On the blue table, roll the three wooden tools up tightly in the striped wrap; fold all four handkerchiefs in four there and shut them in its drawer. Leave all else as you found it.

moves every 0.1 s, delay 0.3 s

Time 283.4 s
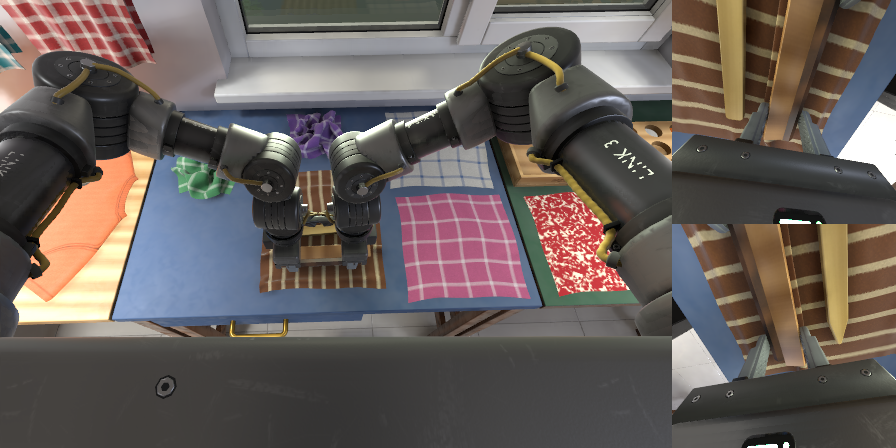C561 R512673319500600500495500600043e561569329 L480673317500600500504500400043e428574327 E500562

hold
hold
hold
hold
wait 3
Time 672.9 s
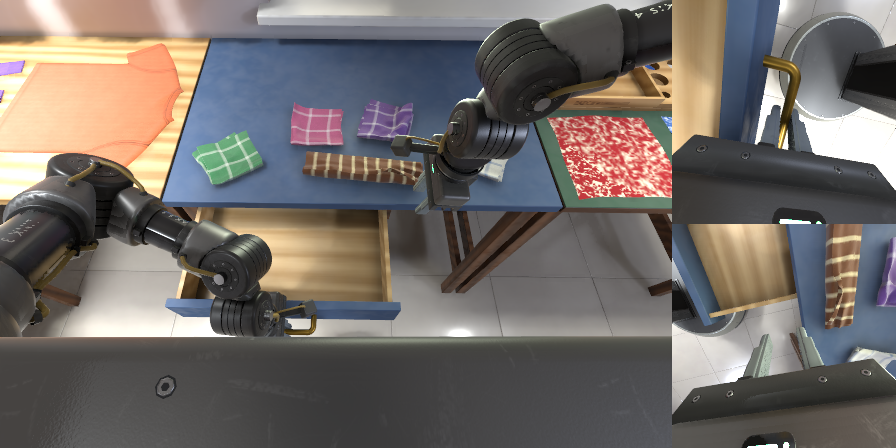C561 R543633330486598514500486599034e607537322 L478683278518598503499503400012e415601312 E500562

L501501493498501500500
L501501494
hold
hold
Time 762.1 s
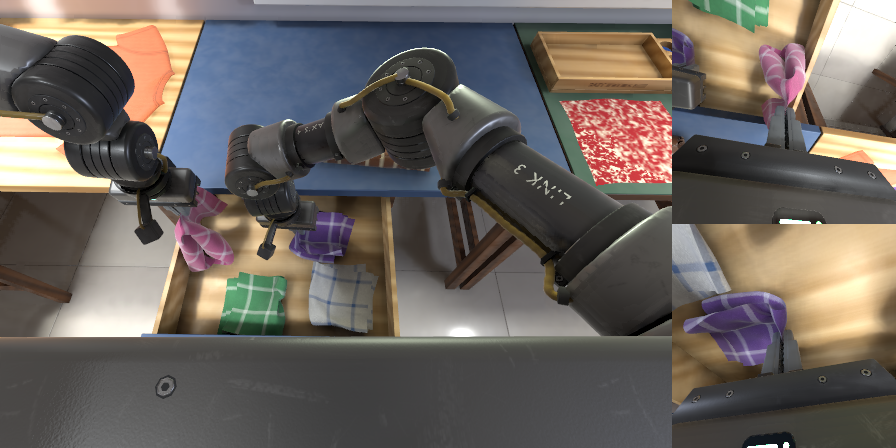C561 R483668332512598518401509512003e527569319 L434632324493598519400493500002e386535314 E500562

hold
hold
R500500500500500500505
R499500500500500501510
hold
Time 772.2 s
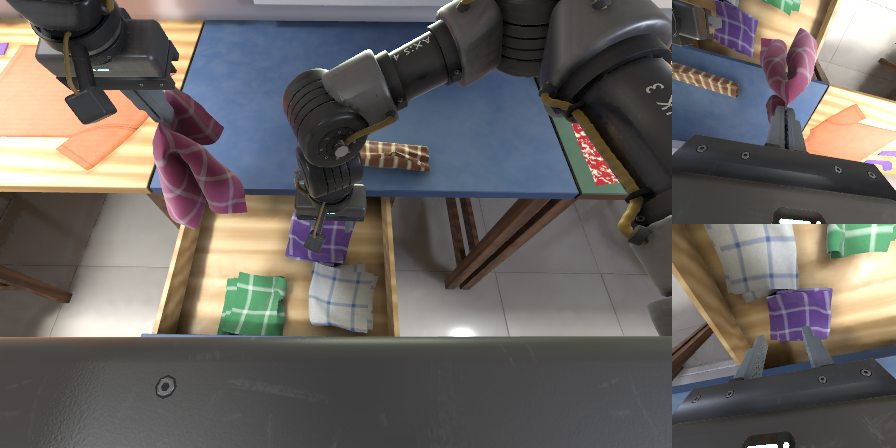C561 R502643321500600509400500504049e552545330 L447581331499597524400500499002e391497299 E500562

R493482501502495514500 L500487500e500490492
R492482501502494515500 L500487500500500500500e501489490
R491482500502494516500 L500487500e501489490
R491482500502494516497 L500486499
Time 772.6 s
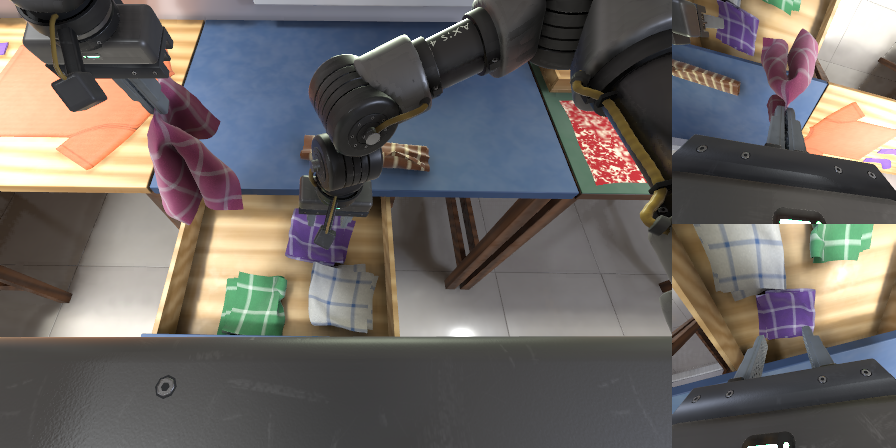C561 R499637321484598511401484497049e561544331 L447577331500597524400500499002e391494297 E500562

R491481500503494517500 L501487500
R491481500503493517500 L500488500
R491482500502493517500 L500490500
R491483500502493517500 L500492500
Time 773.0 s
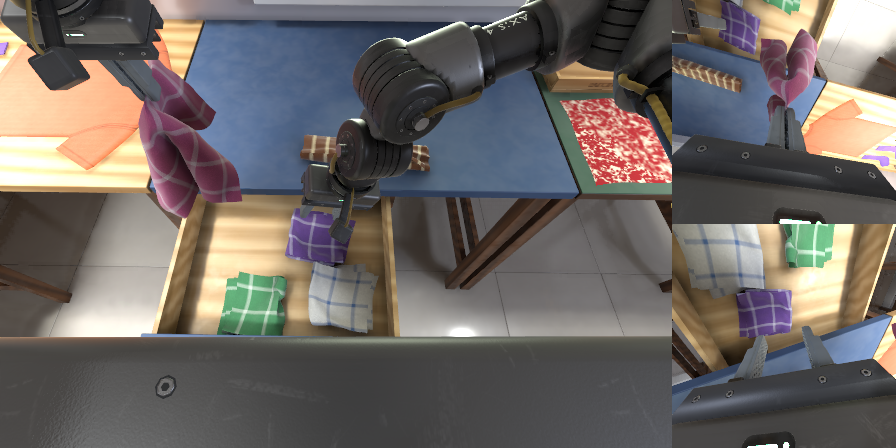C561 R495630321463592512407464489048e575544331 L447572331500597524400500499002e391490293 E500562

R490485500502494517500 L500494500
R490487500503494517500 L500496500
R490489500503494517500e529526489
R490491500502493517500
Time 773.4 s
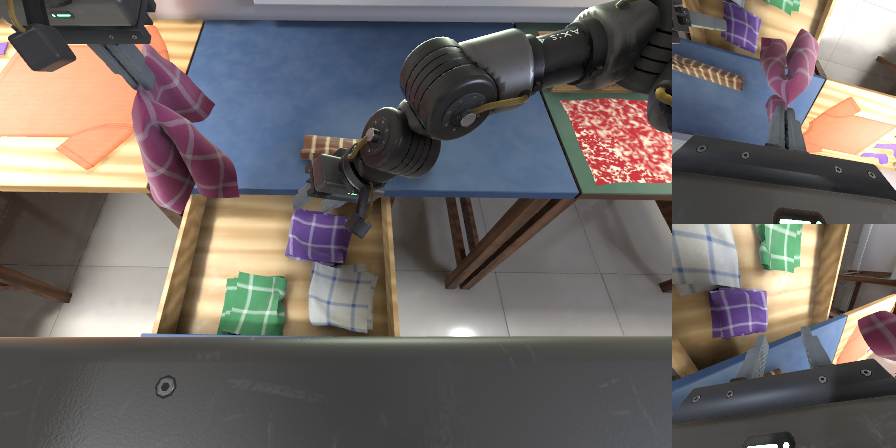C561 R492623321442581510420445479046e589550329 L447568331500597524400500499002e391488291 E500562

R490492501502493517500
R489492501502494517500
R488492501503494518500
R487492502503493519500
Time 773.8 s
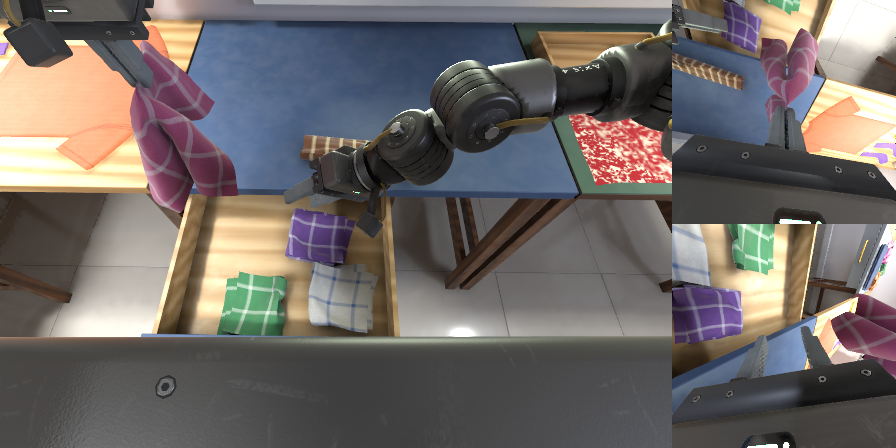C561 R488619321424565507436429470046e601561325 L447568331500597524400500499002e391488291 E500562

R487493502503493519500
R487493502503493518497
R486493502502493518497
R487494502502493518500
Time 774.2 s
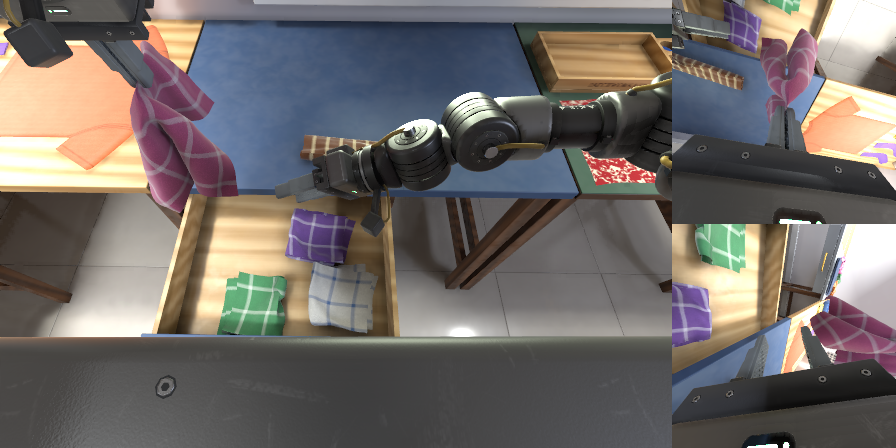C561 R483616322411545501458417462046e607573319 L447568331500597524400500499002e391488291 E500562

R488494502503494517500
R489494503503495516500
R490495502502495514500
R491496502501495513500
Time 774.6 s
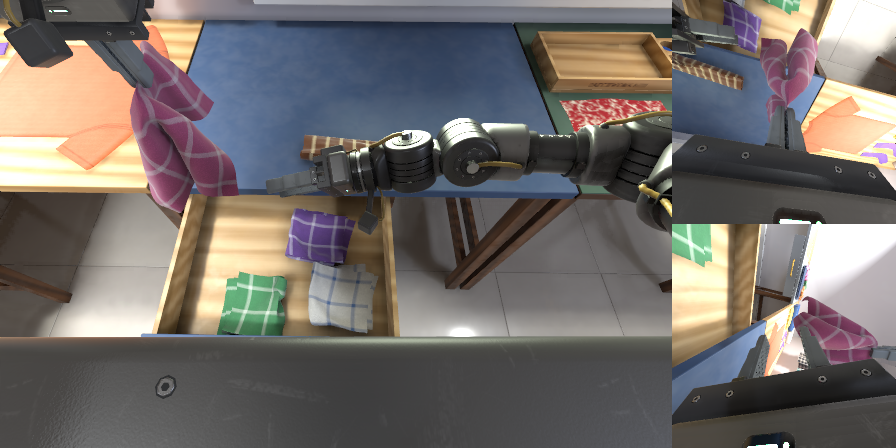C561 R478613323403522493483412457043e607585315 L447568331500597524400500499002e391488291 E500562

R493495501501496511500
R495497501501497508500
hold
hold
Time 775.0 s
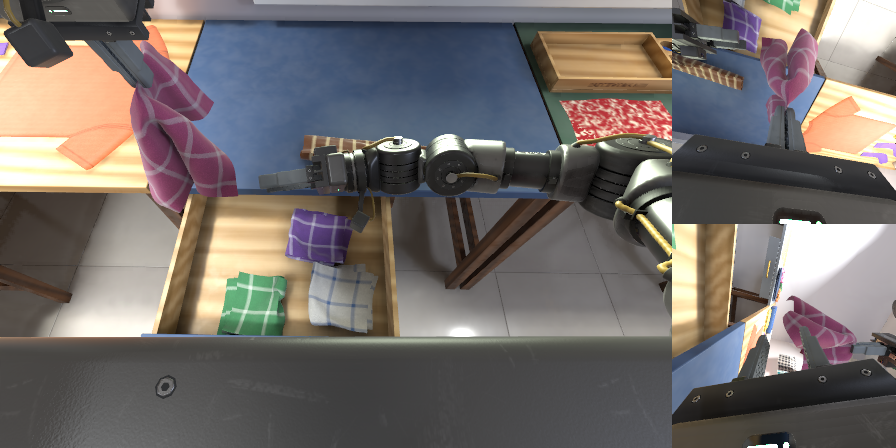C561 R474611324401504487503411454043e603592313 L447568331500597524400500499002e391488291 E500562

hold
R493499499
R486499497
R479499496e482502506
R477500496500500500497e480502506
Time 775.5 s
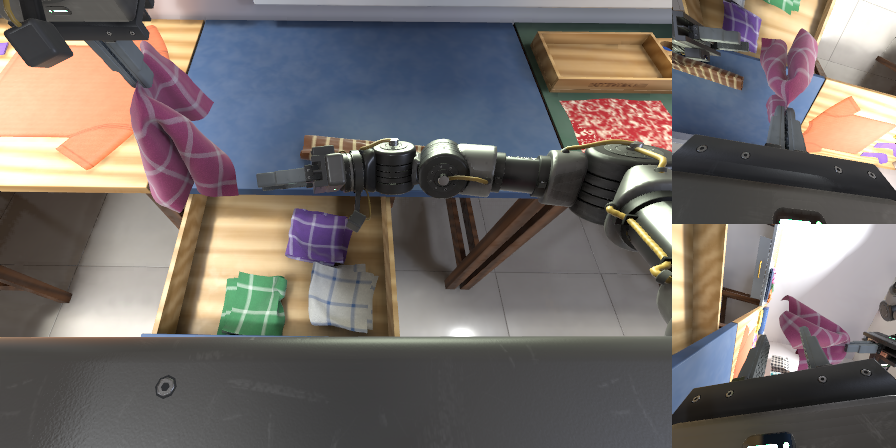C561 R473610324401499485508412453043e601595313 L447568331500597524400500499002e391488291 E500562

R476499496e479503505
R478500496e480504503
R481500496e483503503
R486500497
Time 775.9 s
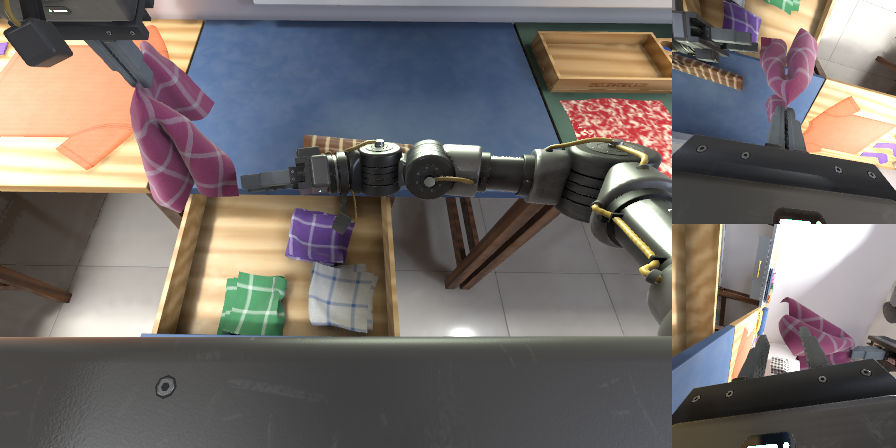C561 R466610323401498485509412453043e595596315 L447568331500597524400500499002e391488291 E500562

R492499499
hold
hold
R500500499500500501485
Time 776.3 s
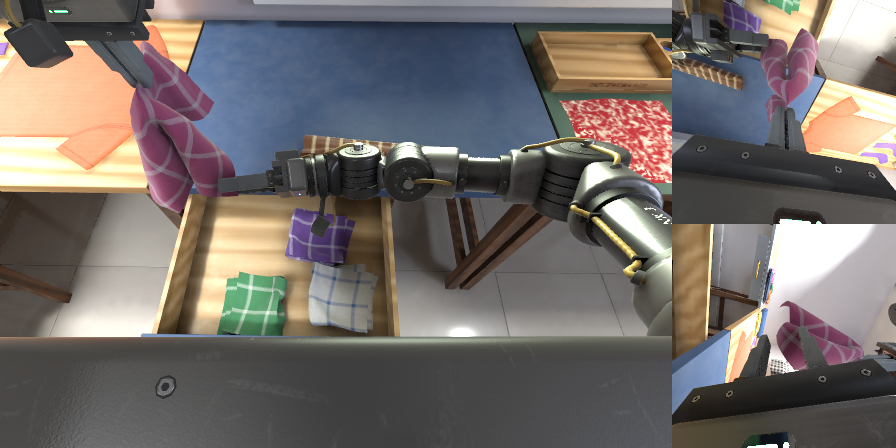C561 R458610322401498485509412453040e588597316 L447568331500597524400500499002e391488291 E500562

hold
R500500500500500500500
hold
hold
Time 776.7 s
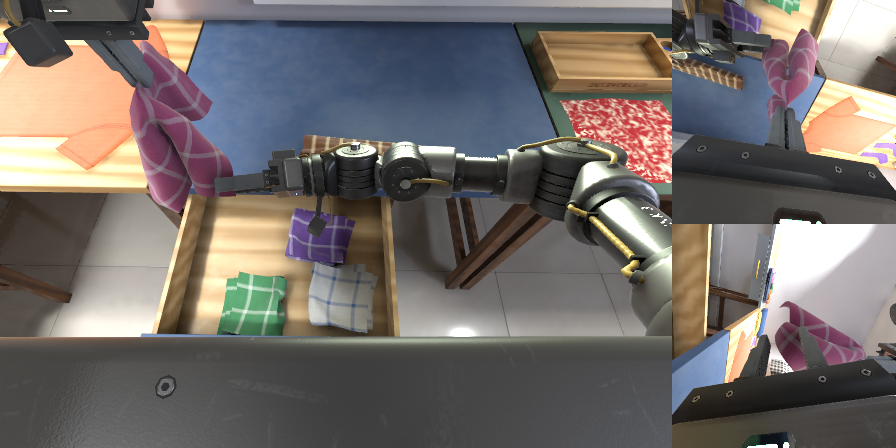C561 R458610322401498485509412453038e587597316 L447568331500597524400500499002e391488291 E500562

hold
R500500499500500500487
hold
hold
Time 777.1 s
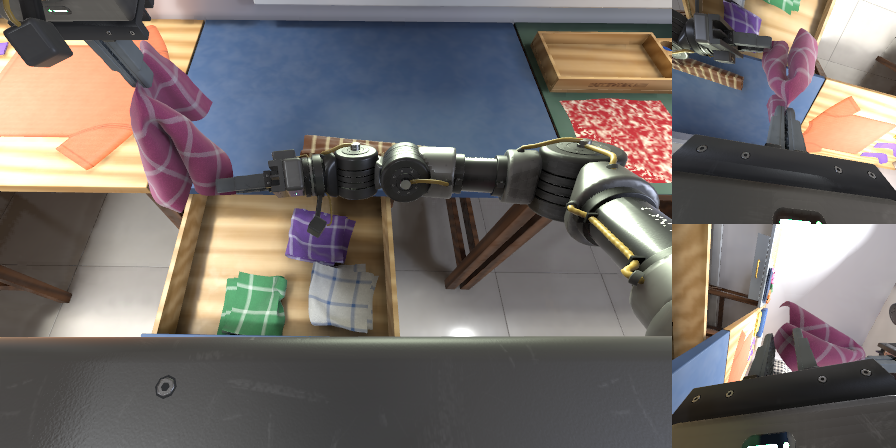C561 R458610322401498485509412453025e587597316 L447568331500597524400500499002e391488291 E500562

hold
R500500500500500500494
R500500500500500500494
R500500500500500500495
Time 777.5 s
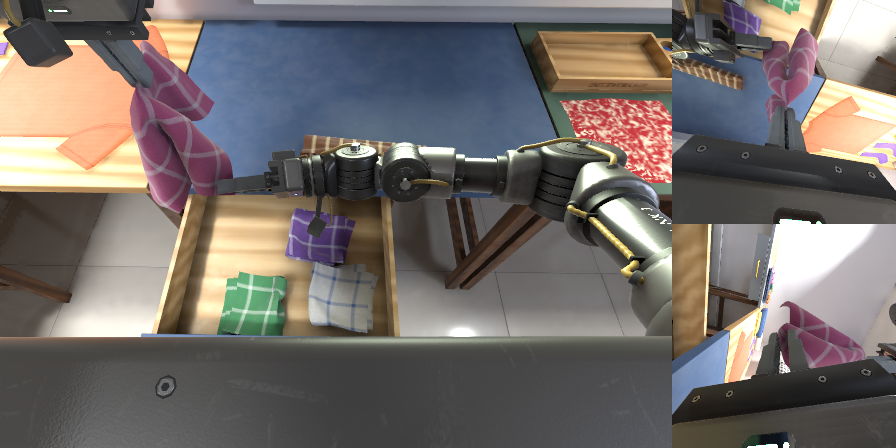C561 R458610321401498485509412453012e587597316 L447568331500597524400500499002e391488291 E500562

hold
hold
hold
hold
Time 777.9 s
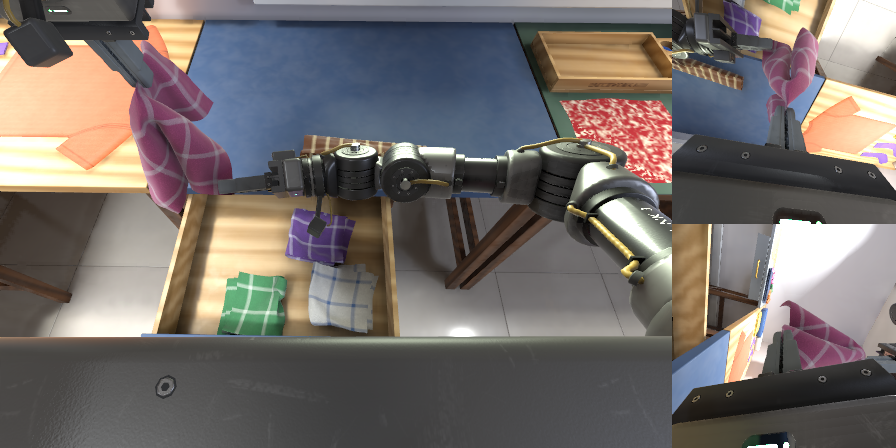C561 R458610321401498485509412453002e587597316 L447568331500597524400500499002e391488291 E500562

hold
hold
hold
hold
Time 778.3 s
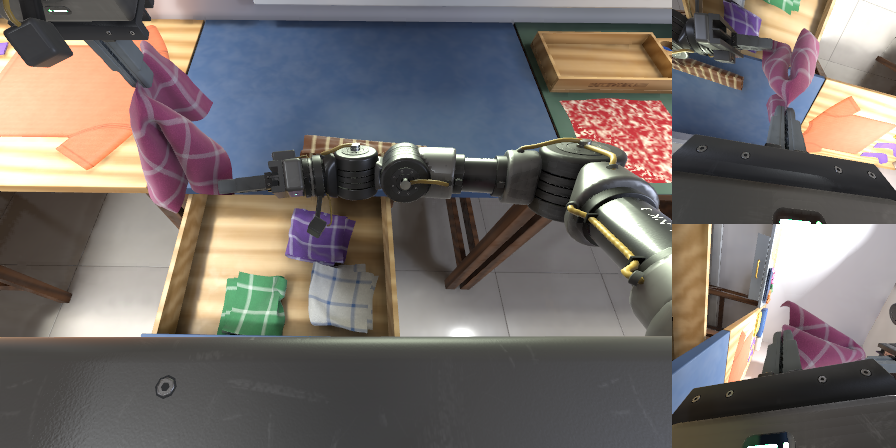C561 R458610322401498485509412453002e587597316 L447568331500597524400500499002e391488291 E500562

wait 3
R506491500495502495500 L499504500
R512482500489504490500 L499509499
R516475501486505486500 L498512499
R517476500486505486500 L499512499
R516476500486505486500 L498512499
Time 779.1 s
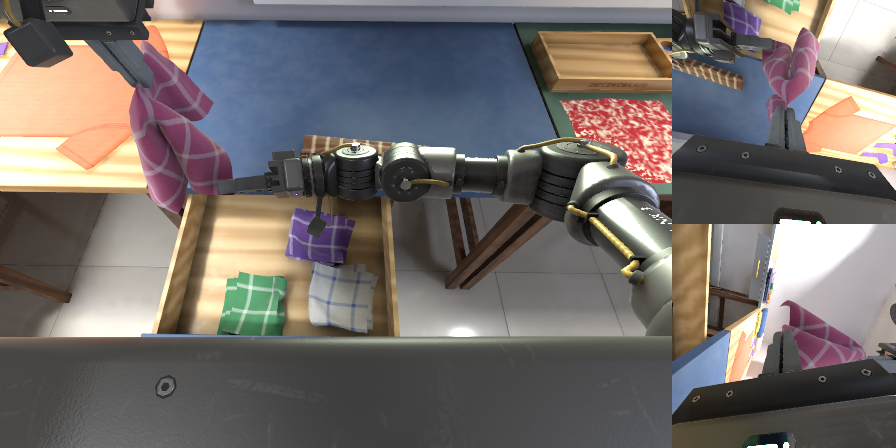C561 R458609321401500486507411455002e588596316 L447568331500597524400500499002e391488291 E500562

R516476499486505486500 L498512498
R516474500486505486500 L498513498
R516472499487505486500 L499514499
R516471500493504486500e505445511 L500515499500499499500
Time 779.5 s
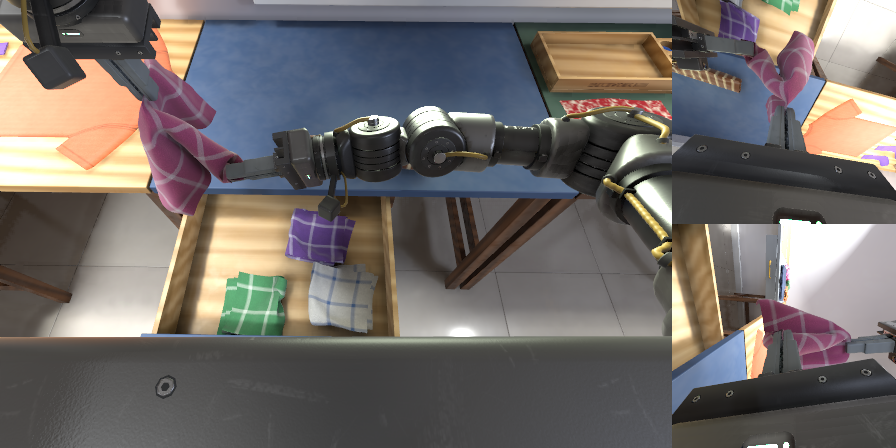C561 R465600322402516491487405473002e596585320 L446573330500597524400500499002e390491293 E500562

R515471500500502485500 L501515499500498498500
R514472500503501485500 L502516498499497497500
R513471499504500486500 L503516498498496496500
R512472499504500487500 L503515498498496496500
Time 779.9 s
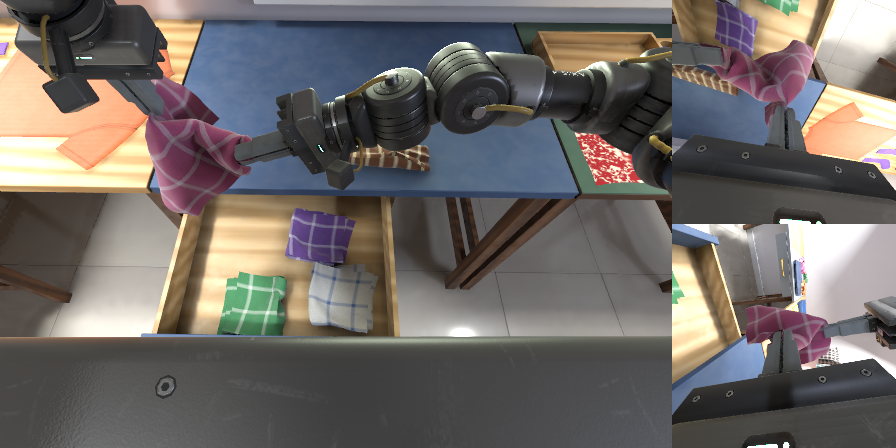C561 R471589321406533494468406490002e599567324 L446579330500597524400500499002e390494296 E500562

R511475500504500488500 L503514498499496496500
R509480500503501489500 L503512498499496496500e497508502
R506484500503500490500 L502509499499496497531
R503488500504499491500 L501505500499498498500
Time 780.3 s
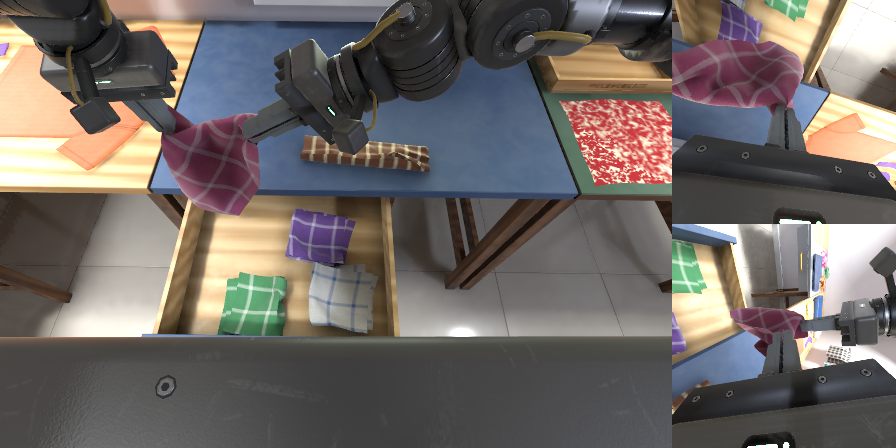C561 R477578321414550497450414486002e599545326 L447585329503598522400505494002e388499299 E500562

R502491500505497492500 L501502500500499499534
R501495501505496493500 L501500500500500499500
R500496501504496494500 L500499500500500499506
R499497501504496494500 L497496500499498497500
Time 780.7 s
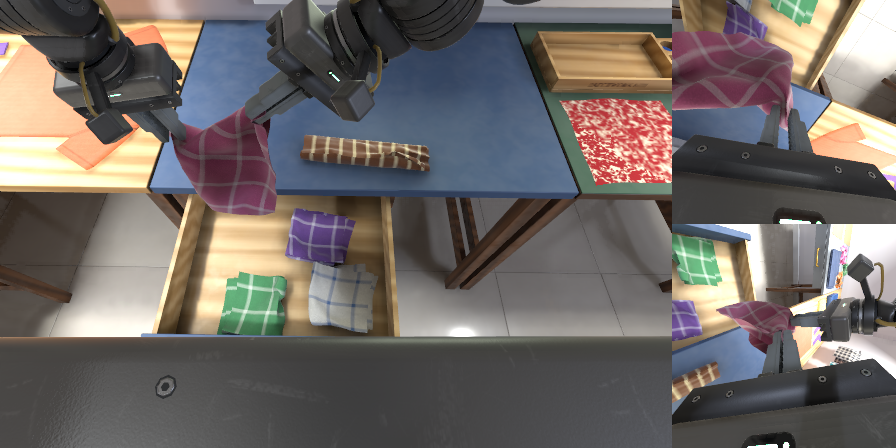C561 R479571321421562500439423482002e596529325 L447589329506598521401509489020e387501300 E500562

R498497500504496494500 L493492500498495495500
R498497500505496494500 L490490500497492492500
R498497500505496493500 L488491499496490491500
R499497501505494492500 L485495499494487490500
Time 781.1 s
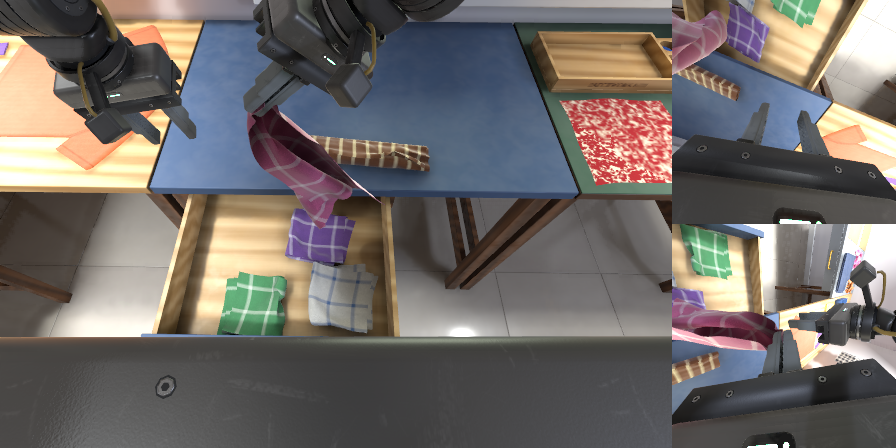C561 R479569322427568500434429474002e592523324 L447589329508598520401510488041e385501299 E500562

R499497501505493492500e486479495 L483498500493486490503
R499496500505492492500 L482502501493485489500
R498496500506491492500 L482503501493484489500
R498497500506491491500 L482505500492484490500
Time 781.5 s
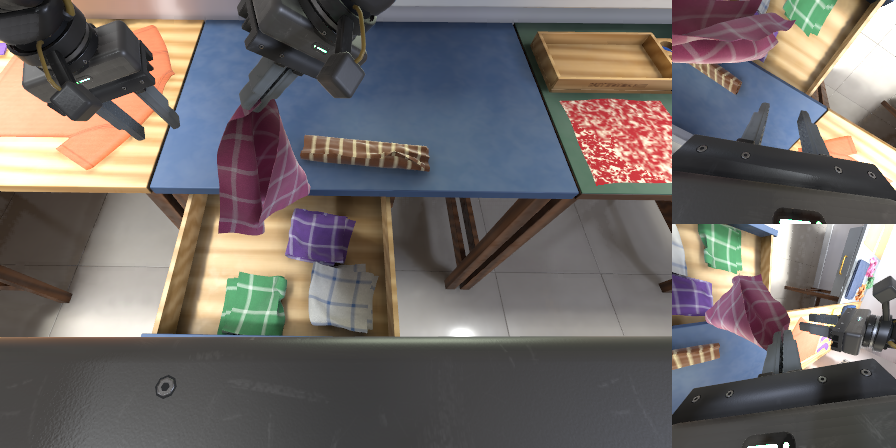C561 R479568322434575500430438465002e587516323 L443585329517597517406521474041e376505292 E500562

R498497500505491491500 L482505500492484490500
R498497500505492491500 L482505500492484490500
R498497501506491491500 L482505501492484490500
R498497501506491491500 L483506501492484490500e484517482
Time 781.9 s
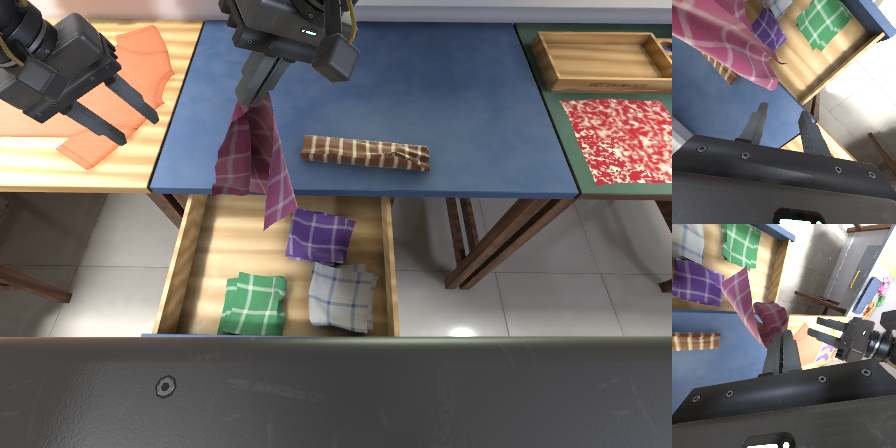C561 R478567322443582499428449453002e581508321 L435586329528595512417530453044e366513285 E500562

R498497501506491491500 L484507501492484489500e485516481
R498497500506491491500 L486507502492485490500e487518485
R498497500506491491500 L486508501491486490500e489517487
R498497501506491491500 L487508501489486490500
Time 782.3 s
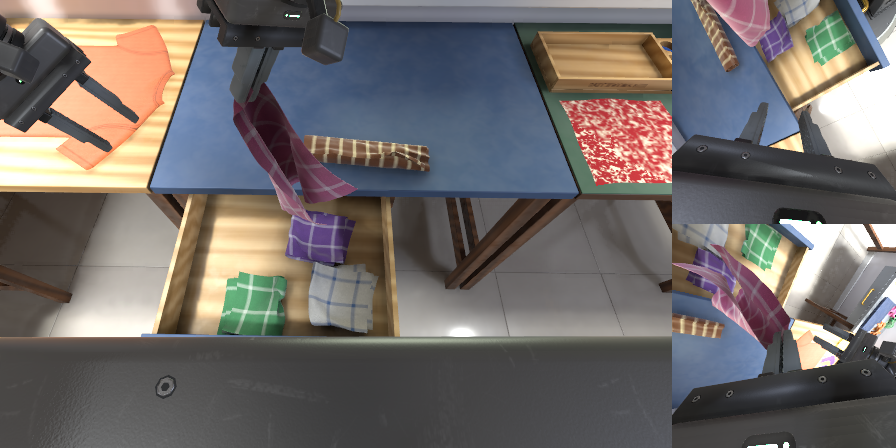C561 R477565322453588499429462441002e572501318 L428588329539592509435534432044e358521278 E500562

R498497501505492491500 L488509501488487490500
R499498501505492492500 L489511501487487490500
R499497501504493493500 L489512501488488490500
R499498501504494494500 L489512501488488490500
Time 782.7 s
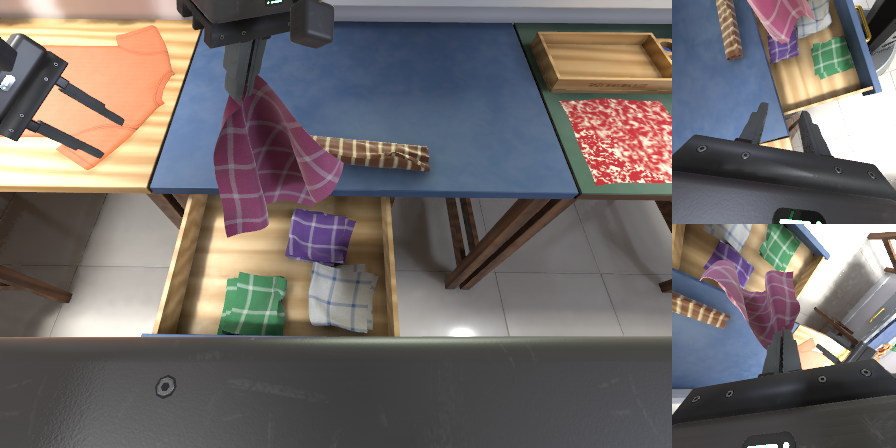C561 R476565323465593501433475430002e564495314 L423592330550586506455532417044e354528272 E500562

R499498501504495495500 L490512501488488490500
R499498501504495495500 L490513501487487490500
R499498501503496496500 L490513501487488490500
R500499500501497497500 L491512502489489491500
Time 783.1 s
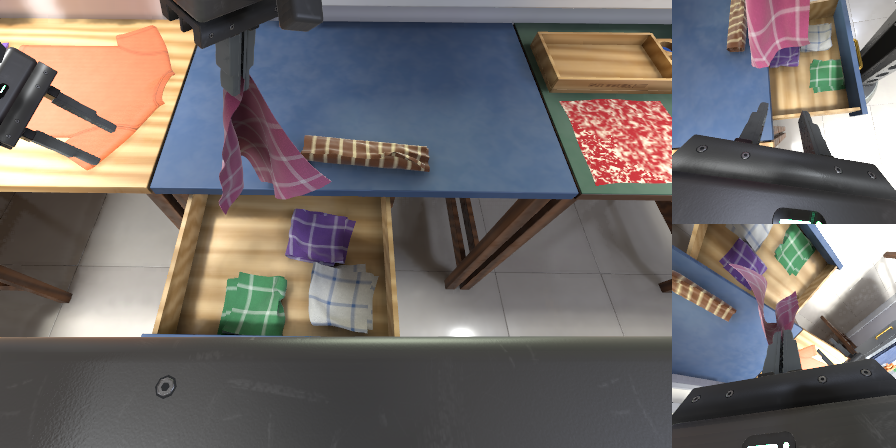C561 R476564323474597503439486422002e556491310 L418596330561579502474522406044e351533270 E500562

L493510502491490492500
L496506501494494495500
hold
hold
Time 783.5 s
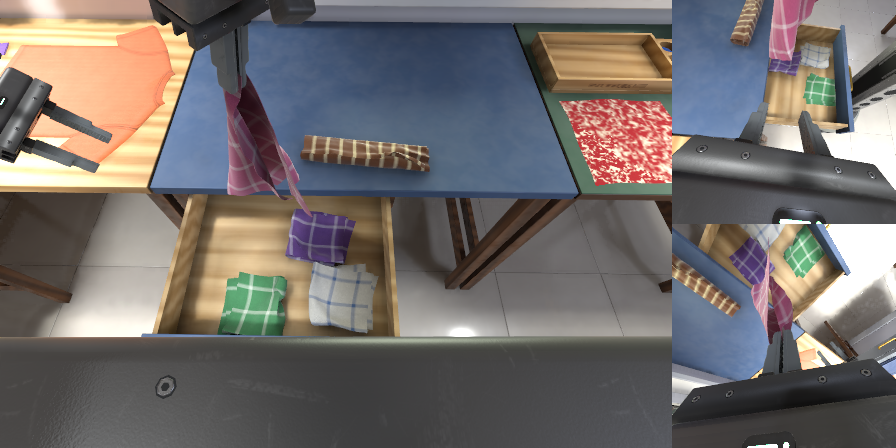C561 R475563323479598506443492418002e552488307 L414601331571570499492507401044e350538269 E500562

hold
hold
L500500500
hold
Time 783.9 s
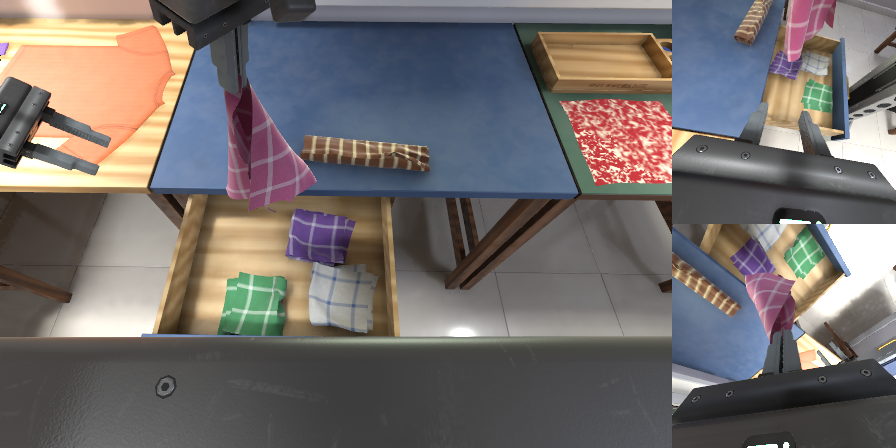C561 R475563323479598505443492418002e552488307 L413603331574567500498502400044e350540268 E500562

hold
hold
hold
hold
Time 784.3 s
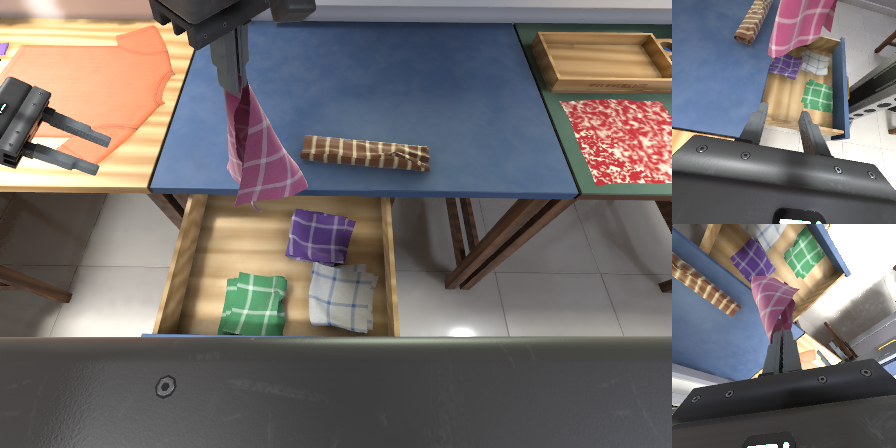C561 R475563323479598505443492418002e552488307 L413603331574567500498502400044e350540268 E500562

hold
hold
hold
hold
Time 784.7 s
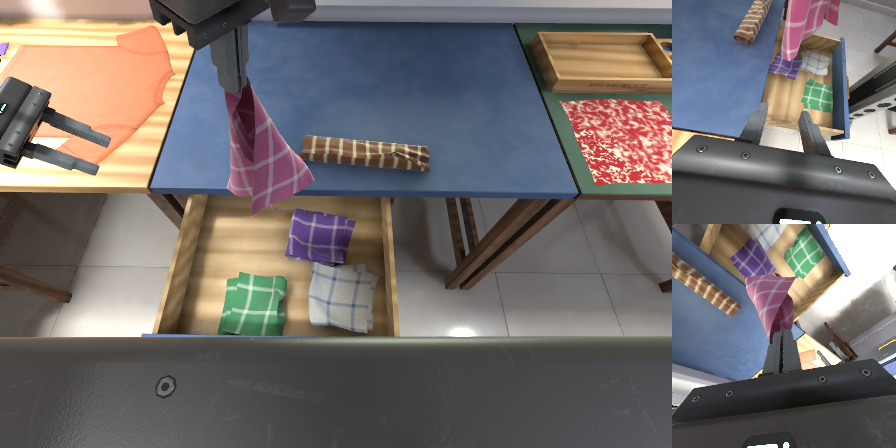C561 R475563323479598505443492418002e552488307 L413603331574567500498502400044e350540268 E500562

hold
hold
hold
hold
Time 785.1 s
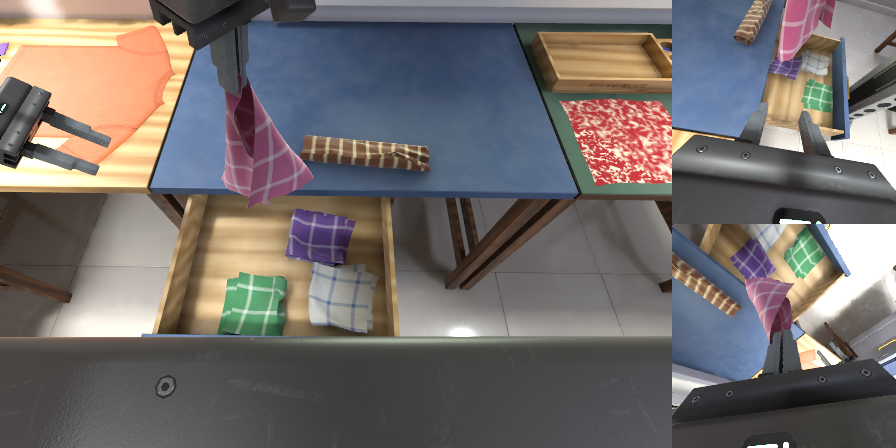C561 R475563323479598505443492418002e552488307 L413603331574567500498502400044e350540268 E500562

hold
hold
hold
hold
